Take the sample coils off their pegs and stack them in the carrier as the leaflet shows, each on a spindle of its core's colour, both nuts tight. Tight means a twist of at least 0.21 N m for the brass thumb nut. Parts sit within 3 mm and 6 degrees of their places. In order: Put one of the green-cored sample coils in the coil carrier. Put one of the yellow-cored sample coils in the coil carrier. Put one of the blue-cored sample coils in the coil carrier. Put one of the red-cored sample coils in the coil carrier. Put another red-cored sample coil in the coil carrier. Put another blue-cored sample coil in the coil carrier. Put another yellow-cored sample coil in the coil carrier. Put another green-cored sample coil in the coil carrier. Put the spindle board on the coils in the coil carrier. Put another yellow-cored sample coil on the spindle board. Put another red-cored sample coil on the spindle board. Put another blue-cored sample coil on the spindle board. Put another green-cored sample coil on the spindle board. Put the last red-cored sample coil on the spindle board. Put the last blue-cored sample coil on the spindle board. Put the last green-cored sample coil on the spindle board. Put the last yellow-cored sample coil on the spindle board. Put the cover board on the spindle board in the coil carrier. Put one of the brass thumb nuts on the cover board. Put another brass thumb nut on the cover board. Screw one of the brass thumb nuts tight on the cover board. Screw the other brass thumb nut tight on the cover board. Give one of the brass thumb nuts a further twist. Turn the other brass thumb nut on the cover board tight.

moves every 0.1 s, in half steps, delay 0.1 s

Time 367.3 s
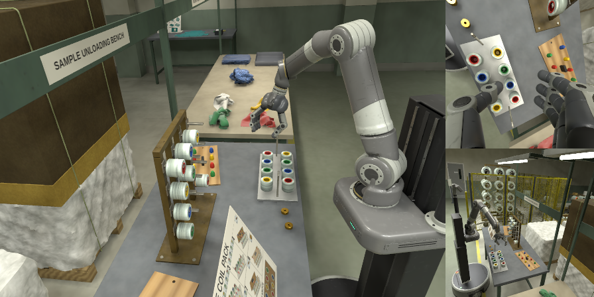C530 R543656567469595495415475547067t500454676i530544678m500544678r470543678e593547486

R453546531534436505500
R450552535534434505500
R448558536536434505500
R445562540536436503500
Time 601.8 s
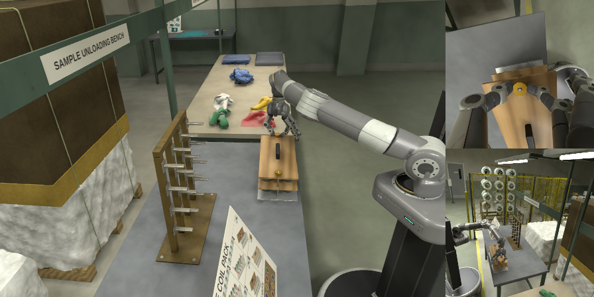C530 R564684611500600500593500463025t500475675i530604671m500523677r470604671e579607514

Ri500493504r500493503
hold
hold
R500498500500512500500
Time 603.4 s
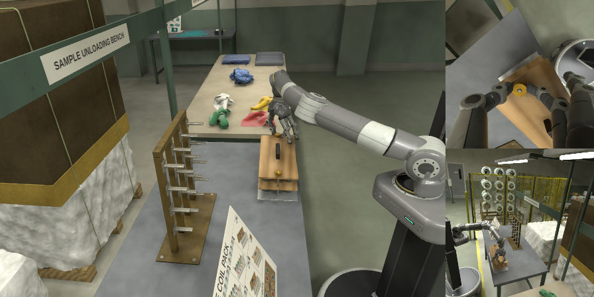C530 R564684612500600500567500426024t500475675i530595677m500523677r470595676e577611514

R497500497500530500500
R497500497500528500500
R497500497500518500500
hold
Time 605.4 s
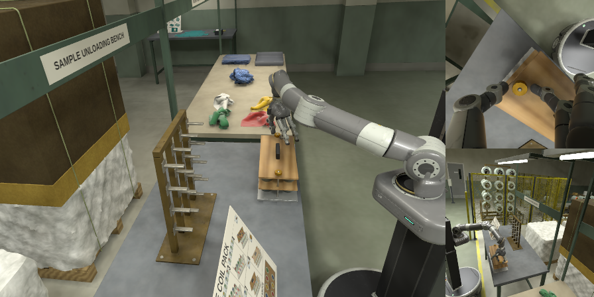C530 R564684611501600500551500414043t500465675i530610668m500532677r470612667e577613513

Ri500509492r500509493
Ri500505496m500501501r500506495
Ri500503498
hold
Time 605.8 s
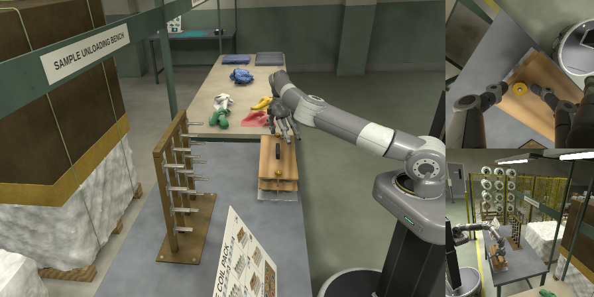C530 R564684611501600500551500414045t500464675i530624657m500533678r470623658e577613513

R501498498t500497500m500504500
R501488498500502500500t500489501i500501499m500514500
R500474496t500488501
R501452492t500491500m500509500
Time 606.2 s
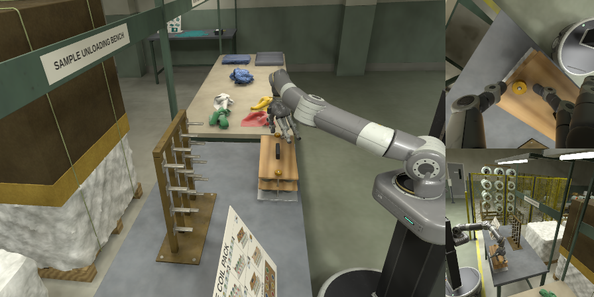C530 R564683611501600500550500413058t500459676i530623659m500540678r470624657e577612513

R507432490m500503500
R513412486
R518404477t500499500
R517408477
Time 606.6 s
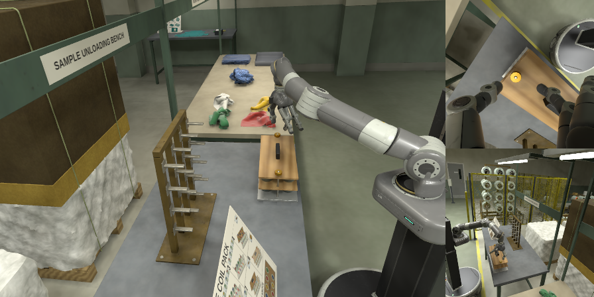C530 R565669609500600500550500413069t500453676i530623659m500546678r470624657e578604511

R512420483
R508442492
R503462497
R501480498
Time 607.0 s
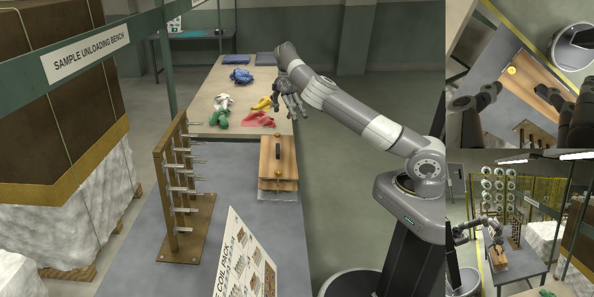C530 R568651605500600500550500413070t500452676i530623659m500546678r470624657e581594508

hold
hold
hold
hold
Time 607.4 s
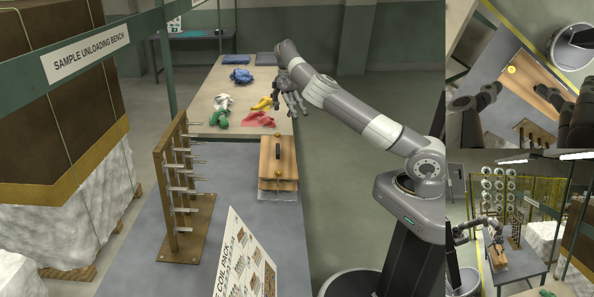C530 R568649605501600500550500413070t500452676i530623659m500546678r470624657e582593508

hold
hold
hold
hold
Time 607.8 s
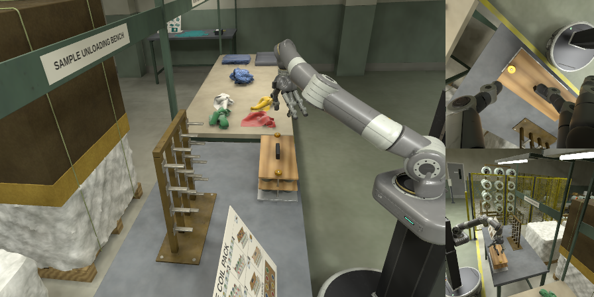C530 R568649605501600500550500413070t500452676i530623659m500546678r470624657e582593508

hold
hold
hold
hold
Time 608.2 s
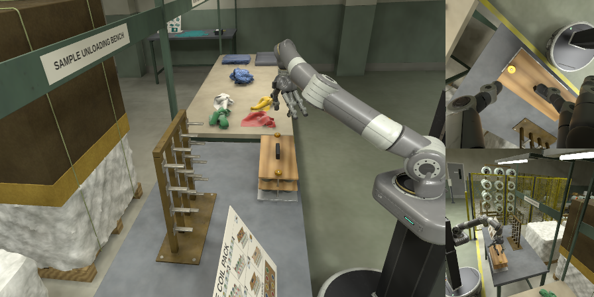C530 R568649605501600500550500413070t500452676i530623659m500546678r470624657e582593508

done
